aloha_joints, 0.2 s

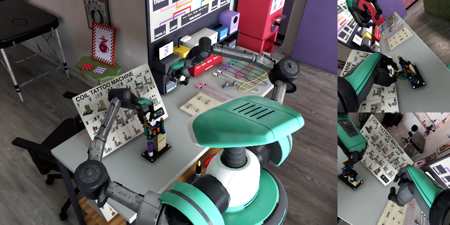R joints -26 112 57 112 99 -72 31, 472 -261 1198, -1 0 -100, 98 18 -1, 7, tips 17 31 106, 18 63 108, 7 44 74, -10 40 66, -22 39 60. L joints 99 22 -79 83 108 -67 -23, 487 -75 1103, -3 -4 -100, -11 99 -4, 4, tips 6 -33 125, 25 -60 125, 6 -44 72, -9 -40 65, -22 -39 58. Torso joints 275. Base. Camera -223 566 1950, 51 -56 -65, -74 -67 0
[1.724, 0.390, -1.372, 1.454, 1.891, -1.174, -0.404, 0.04, 0.006, -0.033, 0.125, 0.025, -0.060, 0.125, 0.006, -0.044, 0.072, -0.009, -0.040, 0.065, -0.022, -0.039, 0.058, -0.448, 1.958, 1.000, 1.952, 1.724, -1.262, 0.547, 0.08, 0.017, 0.031, 0.106, 0.018, 0.063, 0.108, 0.007, 0.044, 0.074, -0.010, 0.040, 0.066, -0.022, 0.039, 0.060, 0.275, 0.000, 0.000, 0.000]

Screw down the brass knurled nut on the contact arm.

[1.724, 0.389, -1.372, 1.454, 1.891, -1.174, -0.404, 0.09, 0.017, -0.030, 0.124, 0.015, -0.062, 0.125, 0.006, -0.044, 0.072, -0.009, -0.040, 0.064, -0.021, -0.039, 0.058, -0.448, 1.958, 1.000, 1.952, 1.724, -1.262, 0.547, 0.08, 0.017, 0.031, 0.107, 0.018, 0.063, 0.108, 0.007, 0.044, 0.074, -0.010, 0.041, 0.065, -0.022, 0.039, 0.060, 0.275, 0.000, 0.000, 0.000]
